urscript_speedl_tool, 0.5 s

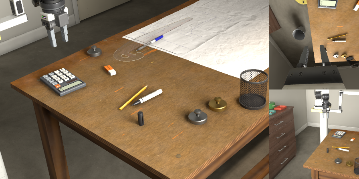R -259 527 1185, 0 100 0, 68 0 73, 32. Camera 777, -4 51 86, 100 8 0

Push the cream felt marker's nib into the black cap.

speedl(in_tool([-0.072, 0.090, 0.035, 0.00, 0.00, -0.67]), a=5)
rq_move(135)
